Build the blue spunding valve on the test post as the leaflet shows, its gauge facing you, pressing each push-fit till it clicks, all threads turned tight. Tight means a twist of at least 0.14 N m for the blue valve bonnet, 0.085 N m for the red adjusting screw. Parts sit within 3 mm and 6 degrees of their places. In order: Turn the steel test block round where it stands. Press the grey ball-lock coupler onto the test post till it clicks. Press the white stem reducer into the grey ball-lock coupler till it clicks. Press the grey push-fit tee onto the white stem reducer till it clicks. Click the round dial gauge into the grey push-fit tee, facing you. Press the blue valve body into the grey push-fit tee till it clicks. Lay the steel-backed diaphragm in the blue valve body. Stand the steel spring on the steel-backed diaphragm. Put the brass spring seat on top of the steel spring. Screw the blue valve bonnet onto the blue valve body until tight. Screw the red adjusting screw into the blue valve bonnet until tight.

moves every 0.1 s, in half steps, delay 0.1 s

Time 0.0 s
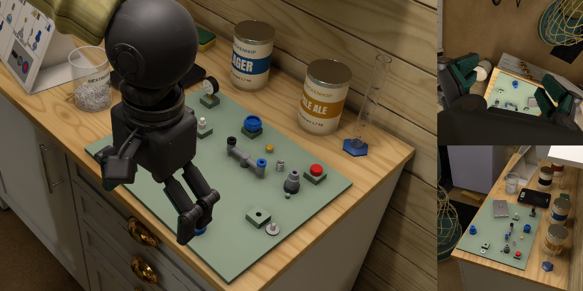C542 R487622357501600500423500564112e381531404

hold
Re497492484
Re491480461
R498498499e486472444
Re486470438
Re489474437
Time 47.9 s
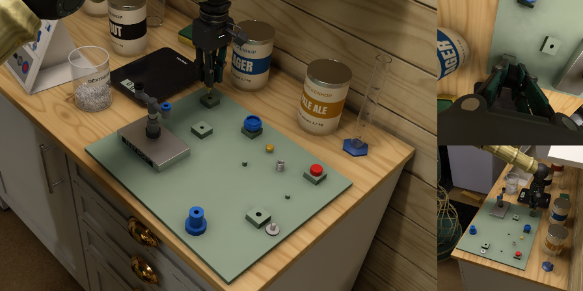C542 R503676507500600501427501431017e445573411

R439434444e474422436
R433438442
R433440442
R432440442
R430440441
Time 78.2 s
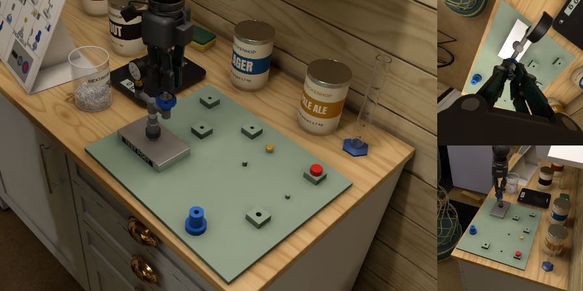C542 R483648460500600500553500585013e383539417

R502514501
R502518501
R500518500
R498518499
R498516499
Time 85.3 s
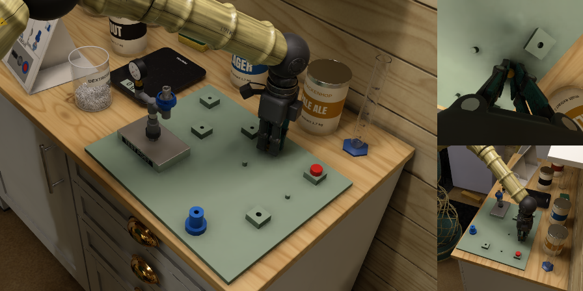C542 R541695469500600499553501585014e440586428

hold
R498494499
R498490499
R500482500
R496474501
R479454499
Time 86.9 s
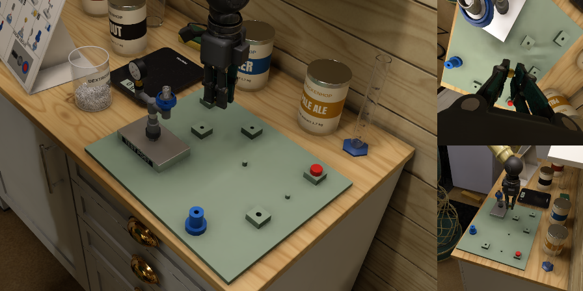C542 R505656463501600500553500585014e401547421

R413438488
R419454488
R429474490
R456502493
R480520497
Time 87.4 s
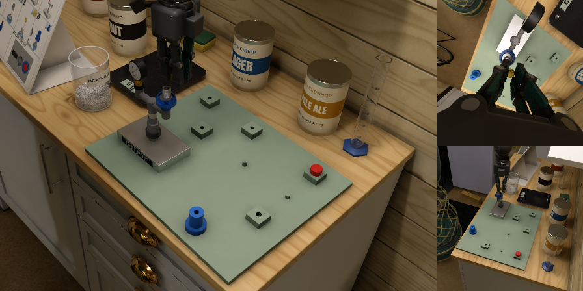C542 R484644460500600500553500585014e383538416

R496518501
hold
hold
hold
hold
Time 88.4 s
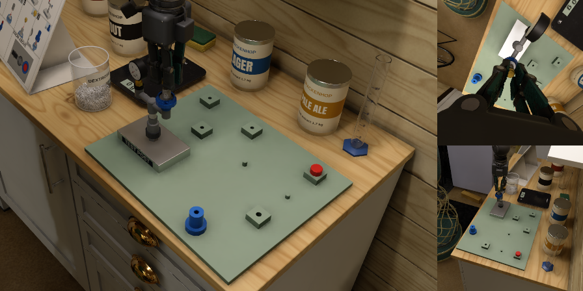C542 R483647460500600500553500585014e383538417

R498516499
R498512499
R500506500
hold
hold
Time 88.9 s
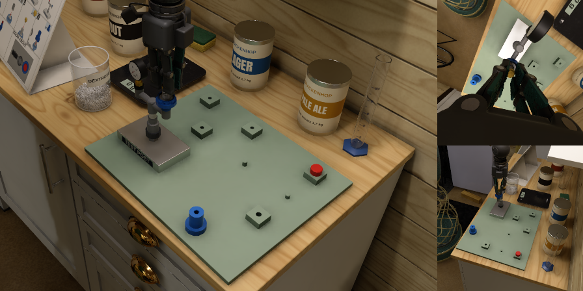C542 R483649460500600500553500585014e384539417

R499502502500500500518
hold
hold
hold
hold
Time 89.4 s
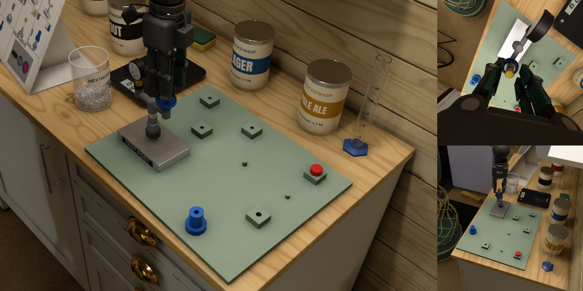C542 R483650460500600500553500585032e384539418

hold
R498496499
R498490499e490502505
R500486500e490500503
R501482498500496500500
R507474481500472500500
R513470462500444500512
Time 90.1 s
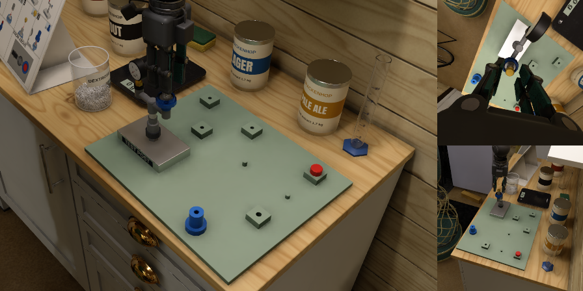C542 R483646460500600500550501586032e384537415

R519486447501422498500
R520510443500412500500
R520528443500410500500
R520536443500410500500
R519544441500408500500
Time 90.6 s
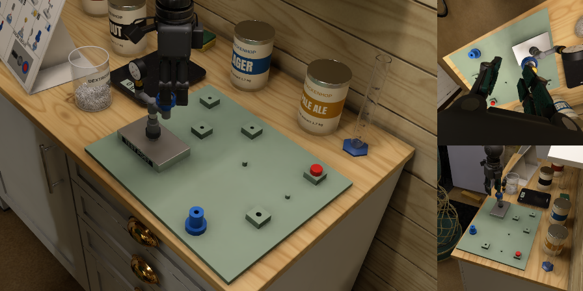C542 R488648445500600500477500597044e399530392

R521550442500406500500
R521554442500408500500
R521554442502410501500
R519554441502410501500
R521554442500408500500
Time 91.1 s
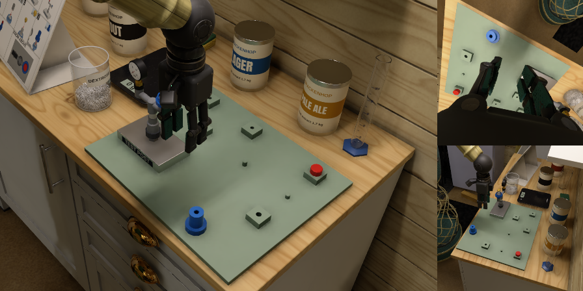C542 R494662429500600500411500546044e421533365

R521556442501408498500
R520556443501410498500
R516554448500418500500
R515550459500432500500
R509542474500456500500
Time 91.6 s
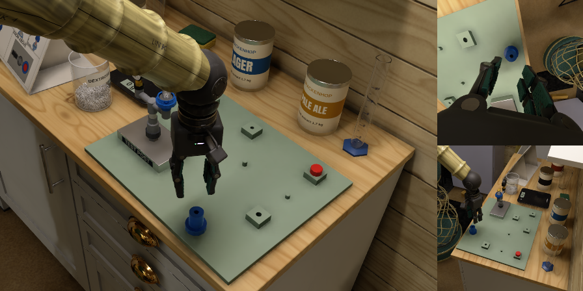C542 R499677414500600501406500467044e439544343

R502530488498480499500
R499514497498494499500
R497504501
hold
hold
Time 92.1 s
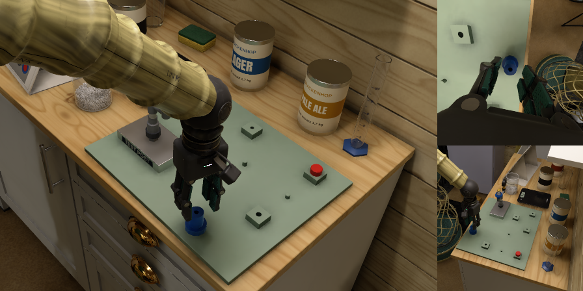C542 R500683412500600500412500453044e442547342

hold
hold
R498510499
R499524497
R501536498
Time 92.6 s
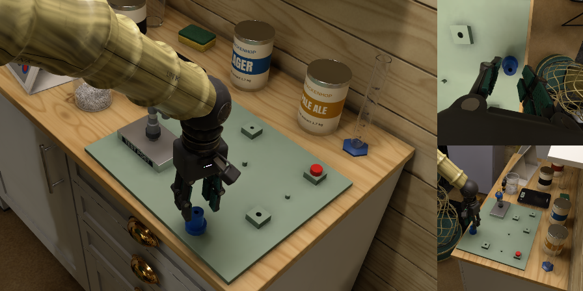C542 R500684412500600500411500454044e443548343

R500538500
R498534499
R498522499
R498510499
hold
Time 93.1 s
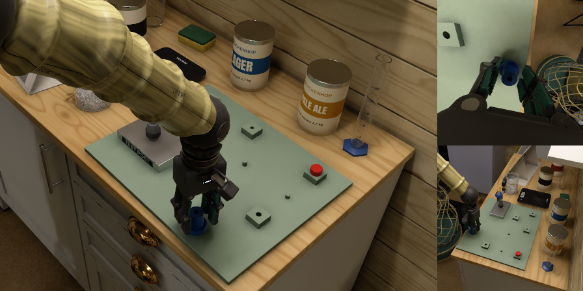C542 R500693411500600500411500454044e446550346

R499500502
R499500502501500498476
hold
hold
hold
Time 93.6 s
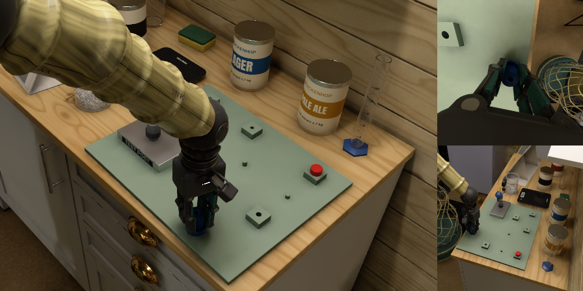C542 R500693412501600500411501454025e446550346

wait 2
R500494500
R500488500
R498482499
R497476503500496500500
R494454517500476500500
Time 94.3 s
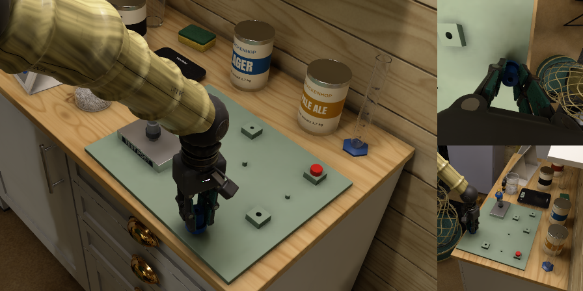C542 R500690412500600500412501453025e445549345

R489432532500454500500
R482422545500434500500
R479424554500418500500
R477428560499412502500
R479430560499412502500
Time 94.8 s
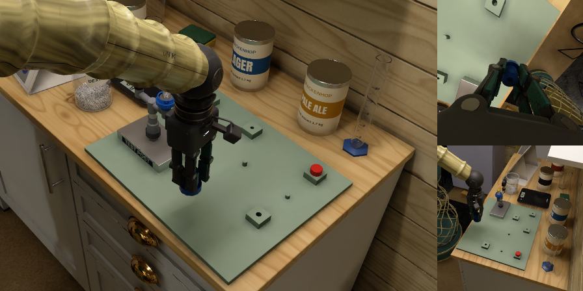C542 R496671424500600500457500410025e445550335

R479428560502412501500
R477428560502410501500
R477428560500410500500e525526494
R478430562500410500500
R479432560501412503500
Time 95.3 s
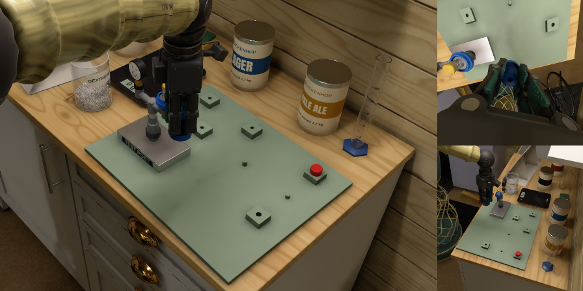C542 R490651440500600500538500408025e451556333

R477436560501412503500
R475446559502412501500e528528523
R477458558500416500500e541544521
R485478541500438500500e541548515
R493494525502462501500e531540509
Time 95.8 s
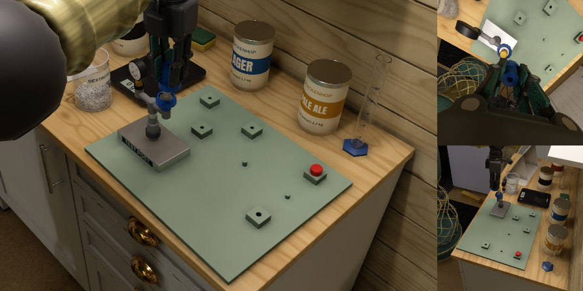C542 R485638454500600499591500458025e459564339

R492502516502474501500e524532504
R490500516500476500500e518522509
R489500519500474500500e535546508
R493504519500478500500e554582502
R500518511500484500500e555590500
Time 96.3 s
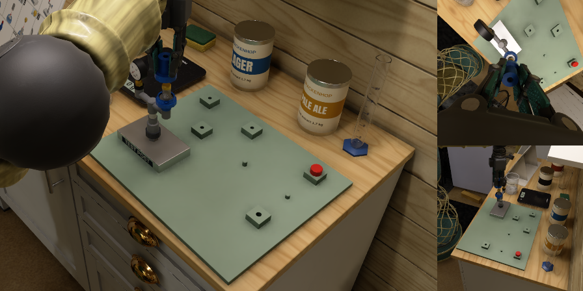C542 R483638459500600499598500481025e468576341

R501522503500490500500e539568499
R497512501e520534499
hold
R496498501500500500500
hold
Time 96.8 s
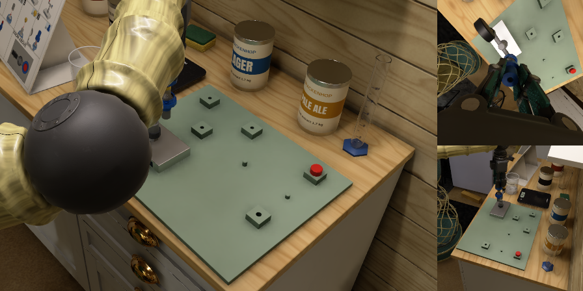C542 R483641460500600500599500485025e473586340

hold
hold
R497498501
hold
hold
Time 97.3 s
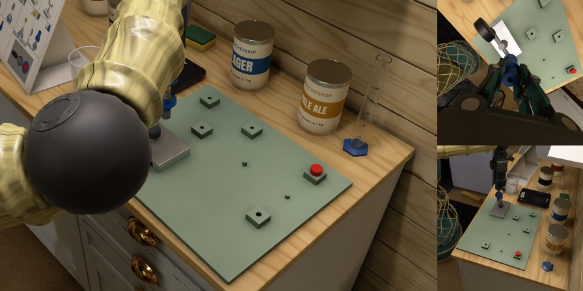C542 R483641460500600500599500485025e473586340

R497506503
R496514505
R496522505
R497526501
R498528499
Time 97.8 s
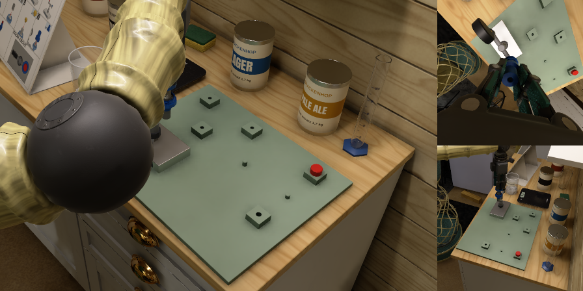C542 R482646460500600499599500485025e473587341

R498528499
R497526501
R497532503
R499532504
hold
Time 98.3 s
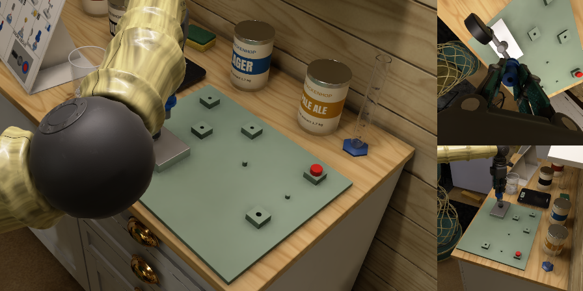C542 R483652460500600499599500485025e474588341

hold
hold
hold
R499506502499544502500e497496501
R499504502499588502500
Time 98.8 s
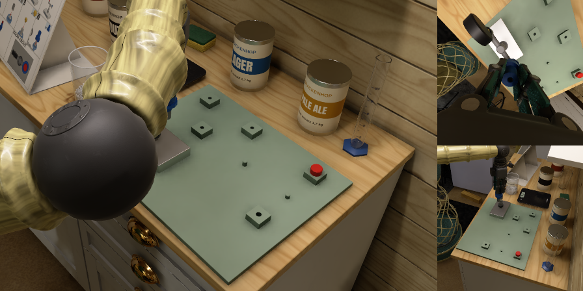C542 R482652460500600500596500473025e474588341

R500504500500606500500e489478502
R500504500500608500500
R498504499500608500500
R497504501499608502500e485472505
R497506501497608501500
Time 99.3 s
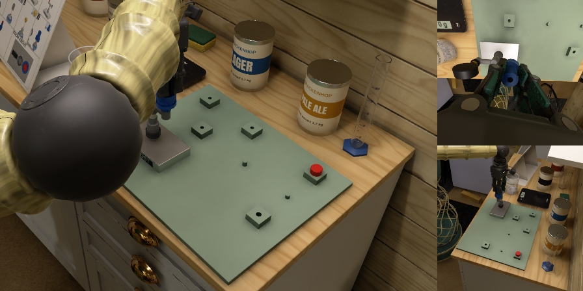C542 R483651460500600501531501405025e470580341

R497506501499608502500e482470509
R497506501500610500500
R497506501500610500500e478468509
R497506501499608502500
R499506502500610500500e474462512
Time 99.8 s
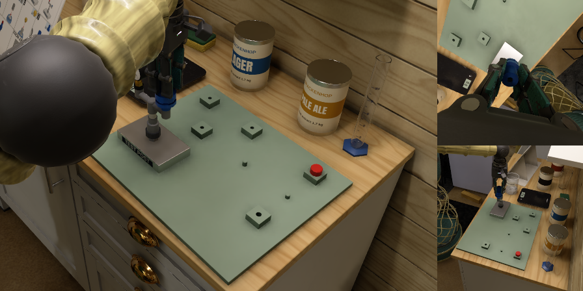C542 R483652460500600501437500422025e464571344

R497504501500612500500
R495502502497612501500e465454521
R497502503497612501500
R497504503499616502500e459452526
R495504502500616500500
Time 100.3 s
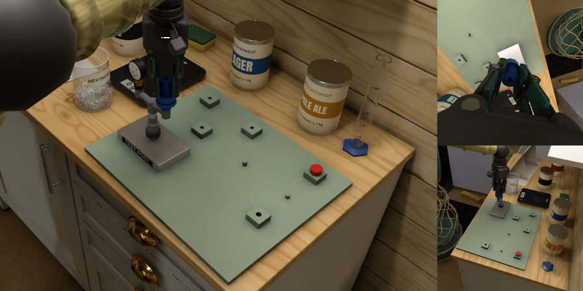C542 R483652460500600500400500505025e457561348

R495504502500618500500e451450536
R497504503499618502500
R497504503499618502500e444452544
R497504503499620502500
R497504503499618502500e436456554
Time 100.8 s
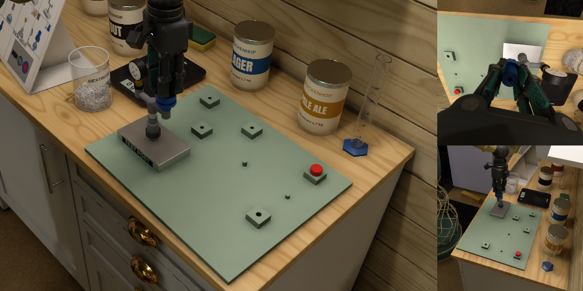C542 R483652460500600500469500595025e439545359

R497506503499618502500e434460559
R497506503498618499500e431462563
R495506502498618499500
R495506502497618501500e428472572
R497506503499620502500
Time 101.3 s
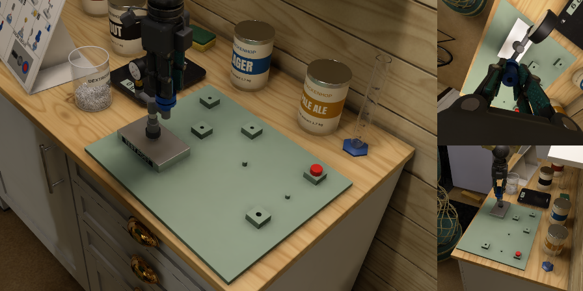C542 R483652460500600500570500572025e421535376

R497506503497618501500e428484578
R495506502497616501500
R495508502498598499500e440498568
R495506502498576499500
R497508503499544502500
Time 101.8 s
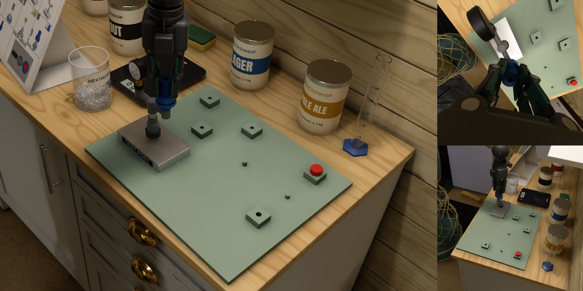C542 R483651460501600500599499485025e404533393

hold
hold
R495506502499500502514
hold
R497506503
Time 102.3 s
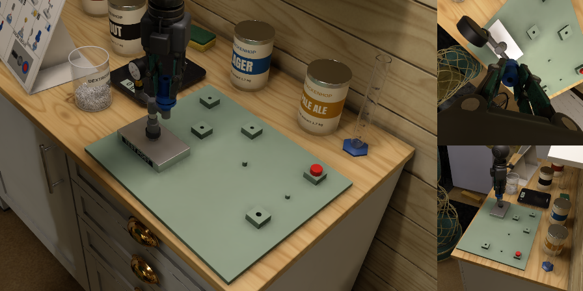C542 R482652460500600500598500478040e403533395

R499500502500500500500
R498498499500498500500
R498494499500460500500
R500488500500414500500e549496439
R501490498502390501500e569502420
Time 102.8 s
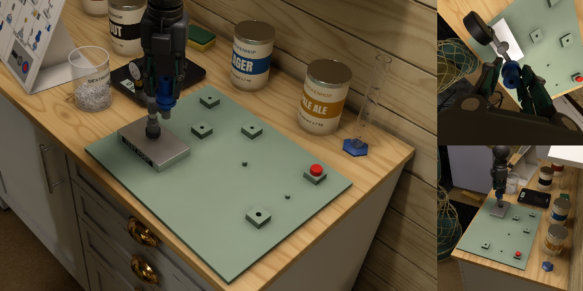C542 R482651461500600499600500509039e408533389

R501494498502384501500e572510422
R499498502500382500500
R499498504500382500500e574524429
R497500501502384501500
R501500498502384501500e575536433
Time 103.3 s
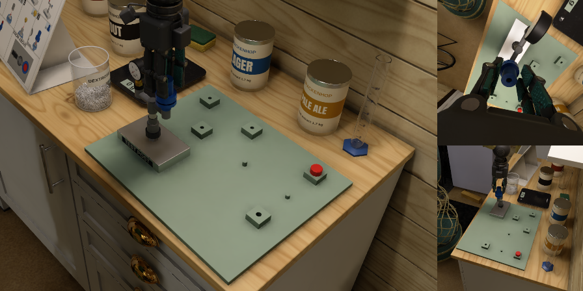C542 R482651461500600500538500593039e427538369

R501500498500382500500
R499500502500384500500e569544444
R497498501500384500500
R498500499502382501500e564552451
R500500500502384501500
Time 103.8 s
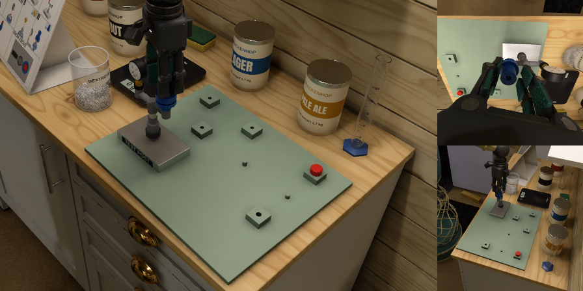C542 R482651460501600500434500575039e445550355

R500500500500384500500e558554463
R497500501500384500500
R498500499500386500500
R500500500500390500500e542550477
R499498502500390500500
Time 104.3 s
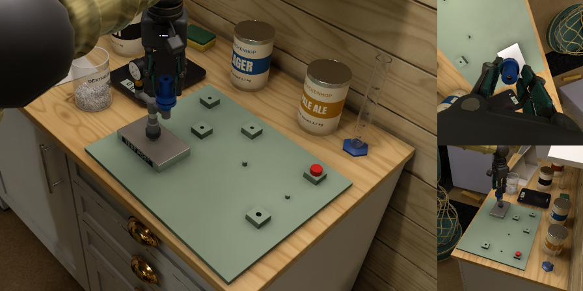C542 R482651460501600500402501479039e458563346

R499500502500388500500e536548483
R498500499500390500500
R498500499500390500500
R497500501500392500500e527542490
R497500501500392500500
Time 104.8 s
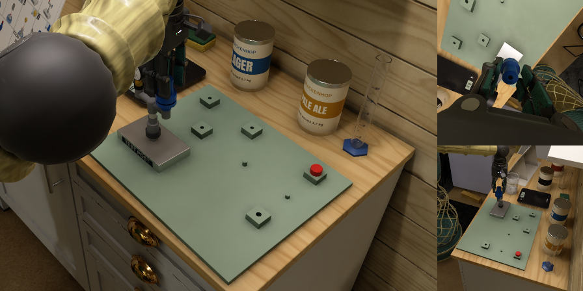C542 R482651460500600500467500405039e467575343

R500500500500394500500
R500498500500394500500e522534493
R497498501500394500500
R498502499500394500500
R498500499499394502500e516532497
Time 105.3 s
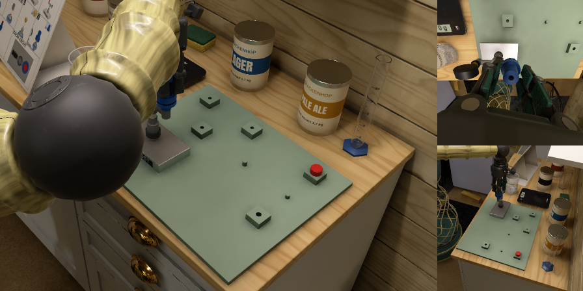C542 R483651460500600500562500421039e472583341

R499498502500394500500
R499500502500408500500
R498500499500428500500
R498498499500456500500
R498500499500482500481
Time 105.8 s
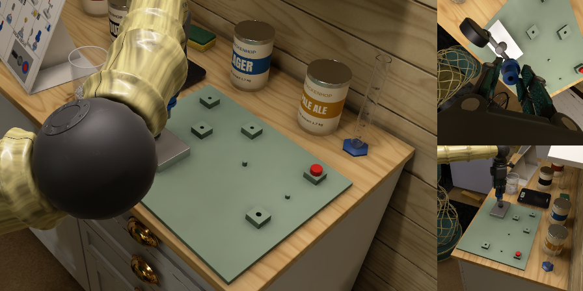C542 R482651460500600500599500484039e474588341

R499500502
hold
hold
R498498499500502500500
R498500499500532500500e501500498
R497500501500574500500
